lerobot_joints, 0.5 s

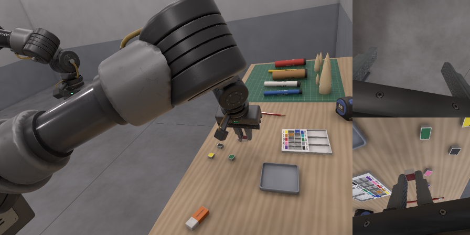R joints -46 119 27 97 -43 4 124, 568 -543 67, 43 -1 -91, 3 100 0, 15. L joints 128 -4 -118 94 -57 36 -171, 489 -6 154, 0 0 -100, 0 100 0, 110. Torso joints 655. Camera -29 -707 474, 75 48 -45, 43 -87 -22
{"right_j1.pos": -45.6, "right_j2.pos": 119.4, "right_j3.pos": 26.7, "right_j4.pos": 96.6, "right_j5.pos": -43.4, "right_j6.pos": 4.0, "right_j7.pos": 124.2, "right_grip.pos": 14, "left_j1.pos": 128.0, "left_j2.pos": -3.7, "left_j3.pos": -117.7, "left_j4.pos": 93.7, "left_j5.pos": -57.0, "left_j6.pos": 36.0, "left_j7.pos": -171.3, "left_grip.pos": 100, "t1.pos": 654.6}

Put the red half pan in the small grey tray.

{"right_j1.pos": -29.6, "right_j2.pos": 101.8, "right_j3.pos": 18.5, "right_j4.pos": 95.3, "right_j5.pos": -53.2, "right_j6.pos": 2.9, "right_j7.pos": 105.6, "right_grip.pos": 10, "left_j1.pos": 127.9, "left_j2.pos": -3.7, "left_j3.pos": -117.8, "left_j4.pos": 93.7, "left_j5.pos": -57.0, "left_j6.pos": 35.9, "left_j7.pos": -171.3, "left_grip.pos": 100, "t1.pos": 655.4}
